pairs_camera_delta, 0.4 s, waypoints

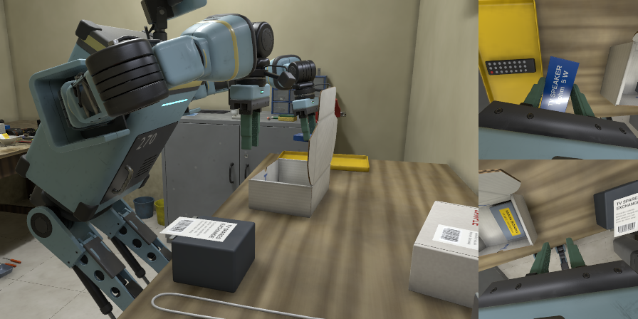R 23 -37 830, -1 97 22, -38 20 -90, 32. L 234 -79 1282, 16 98 14, -53 20 -82, 49. Base. Camera 353, 0 -97 -24

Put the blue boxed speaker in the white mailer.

R: position x=+0 y=+0 z=+0 | L: position x=-57 y=+39 z=-149 rotation rx=+0.0 ry=-7.5 rz=-1.1 grip=-6 | base forward=+0 left=+0 turn_left=+0.0
